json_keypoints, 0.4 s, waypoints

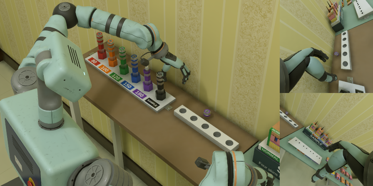R 317 -471 329, 0 0 -100, 100 0 0, 81, tips 13 -10 103, 18 89 104, 3 90 105. L 555 117 151, -1 0 -100, -75 66 1, 53, tips 13 -7 105, 20 -72 105, 6 -72 105. Base. Camera -212 -875 1237, 39 63 -67, 82 -57 -5
{"right": {"points": [317.2, -471.7, 448.8, 266.7, -471.5, 328.9, 367.3, -471.4, 328.7], "thumb": [12.6, -10.3, 103.3], "index": [17.8, 89.0, 104.3], "middle": [3.4, 89.6, 105.3]}, "left": {"points": [555.6, 116.3, 270.9, 527.3, 140.6, 151.2, 581.9, 92.8, 150.6], "thumb": [12.5, -6.6, 104.5], "index": [19.7, -71.7, 105.5], "middle": [5.6, -71.9, 105.1]}, "base": [0.0, 0.0, 0.000]}

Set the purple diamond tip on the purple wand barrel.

{"right": {"points": [317.2, -471.9, 448.7, 266.8, -471.8, 328.8, 367.4, -471.6, 328.6]}, "left": {"points": [605.7, 27.0, 220.0, 583.9, 56.3, 100.0, 627.7, -1.7, 99.9], "thumb": [12.6, -6.1, 104.3], "index": [19.6, -71.6, 105.5], "middle": [5.6, -72.0, 105.1]}, "base": [0.1, -0.1, 0.000]}
